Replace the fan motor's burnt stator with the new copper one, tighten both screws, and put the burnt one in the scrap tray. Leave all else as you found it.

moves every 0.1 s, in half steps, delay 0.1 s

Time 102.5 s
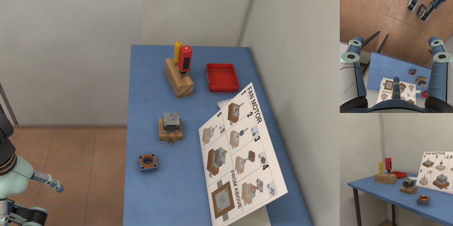C548 R427673336500600499512501599142t500418647i571541647m429541647e354609381

hold
R502502520500498500500
R503504549500496500500
R503504579500492500500
R506506596500490500500
R506508604500490500500
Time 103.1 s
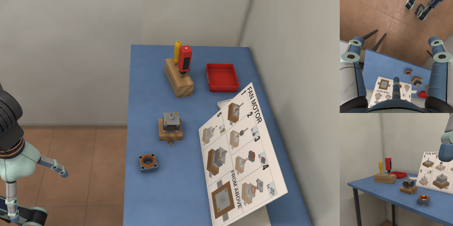C548 R428675352500600499507501600142t500418647i571541647m429541647e349608385

R506508604503490501500
R505508607503488501500
R507506606502488499500
R505508607502490499500
R507508606503490501500
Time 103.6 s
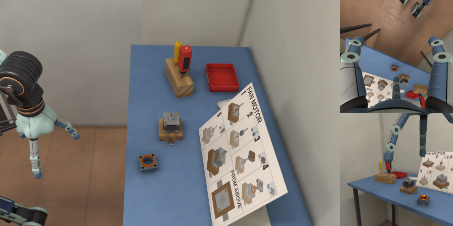C548 R430677380500600498496502600142t500418647i571541647m429541647e344607385

R508508608503490501500
R506508609503490501500
R505508607503488501500
R505508607503488501500
R506510609503490501500
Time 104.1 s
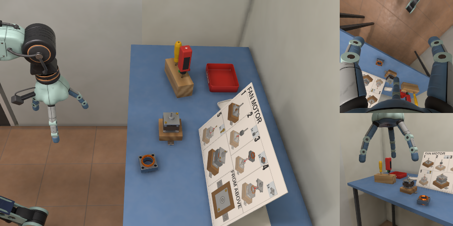C548 R432679410500600499486501599142t500418647i571541647m429541647e350608385

R506510609502490499500
R506510609502490499500
R507508606503488501500
R507508606503488501500
R505510607503490501500
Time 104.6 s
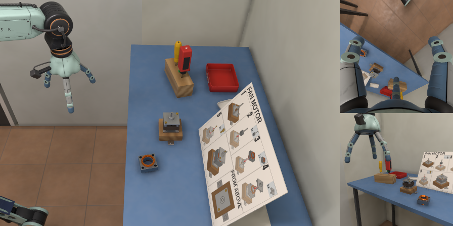C548 R434681439500600499476501597142t500418647i571541647m429541647e362612394

R506510600503490501500
R506508584502492499500
R504506555502494499500
R501502522
hold
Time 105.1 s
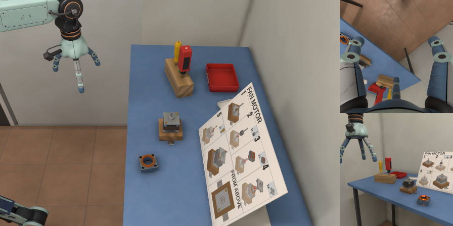C548 R436683457500600499470501595142t500418647i571541647m429541647e369616403

hold
hold
B502501500
B508505500
B516510500
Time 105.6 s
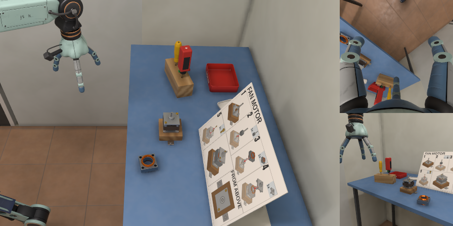C548 R436682457500600500470500595142t500418647i571541647m429541647e370616403

B524516500
B531521500
B537524500
B543527500
B548531500
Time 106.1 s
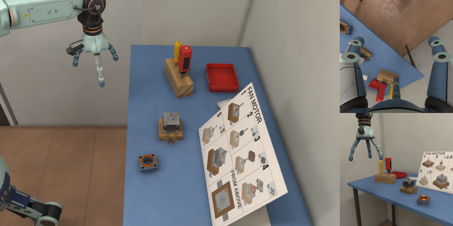C548 R456682467500600500470500595142t500418647i571541647m429541647e390616413

B551533500
B553535500
B556536500
B556536500
B556536500
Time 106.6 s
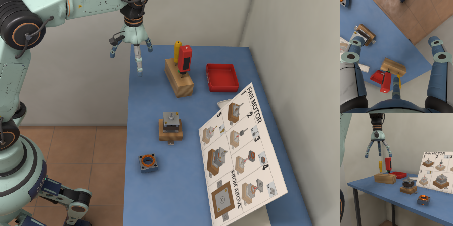C548 R488682483500600500470500595142t500418647i571541647m429541647e421616428

B554535500
R498500501 B550533500
B546530499
B541527499
B535523500
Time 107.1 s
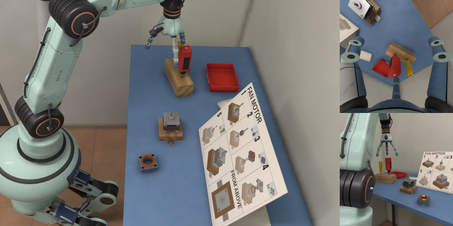C548 R517683497500600500470500595142t500418647i571541647m429541647e450616443

B529519501
B522514500
B514509500
B506504500
hold
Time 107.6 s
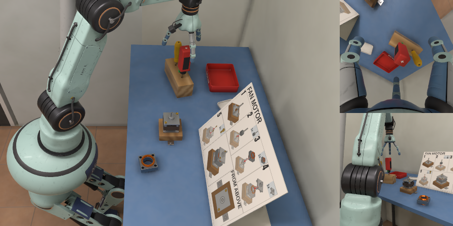C548 R529683503500600500470500595142t500418647i571541647m429541647e462616448

hold
hold
hold
hold
hold
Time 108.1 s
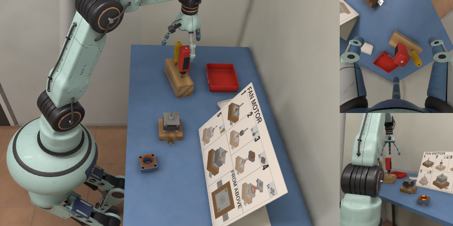C548 R528683502500600500470500595142t500418647i571541647m429541647e461616448

R523514484
R549532468
R569546463
R579556469
R584564482
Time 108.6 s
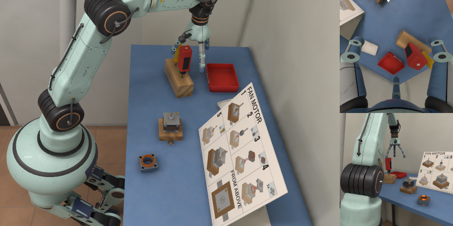C548 R542692495499600500470500595142t500418647i571541647m429541647e470620450

R583566497
R580570515
R573572532
R561572551
R545570564
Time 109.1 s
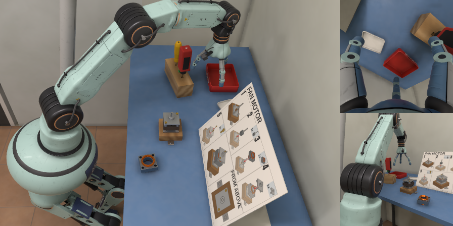C548 R562711501499600500470500595142t500418647i571541647m429541647e488638459

R518556564
R493542552
R474522526
R467506503502500499500
R467498491
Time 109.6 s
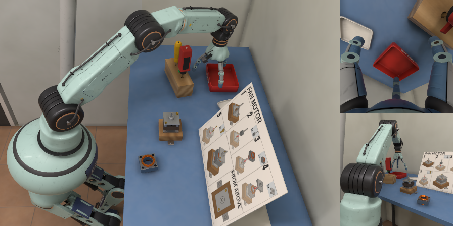C548 R561720511500600500470500595142t500418647i571541647m429541647e489642465

R472500491
R481500495
Ri504500499
hold
hold
R511476503t500512500i492494499m510494500
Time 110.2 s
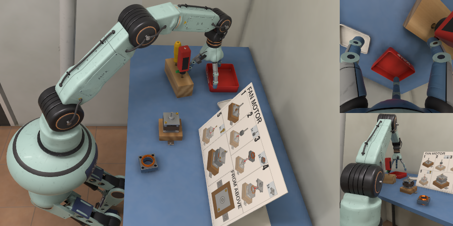C548 R557720510500600500470500595142t500418647i569541648m429541647e487638463

R518450508
R513432518t500511499i491495499m509495499
R502422531t500507499i492495499m509495499
R486418545t500506500i490495500m510495500
R470420553t500506500i490494500m511494500
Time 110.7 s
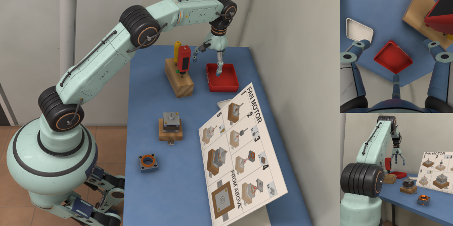C548 R559704515500600500470500595117t500433646i558533647m443533646e487640467

R447424541t500506500i490494500m511494500
R427432518t500507500i490494500m510494500
R417446487t500507500i490494500m510494500
R413460464t500508500i490494500m510494500
R422474452t500508500i490494500m510494500
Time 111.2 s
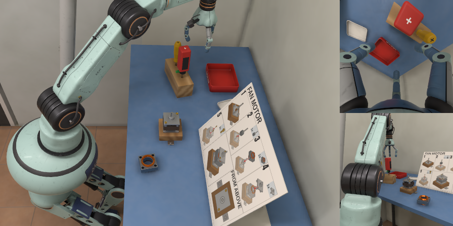C548 R541686519501600500470500595087t500443647i543524647m458525647e473626462

R439486454t500509500i496498500m504497500
R468496472t500509500i495498500m504498500
R491500492t500512500m502499500
Rt500505499i490495498m510495498
Rt500503500i499499500m501499500
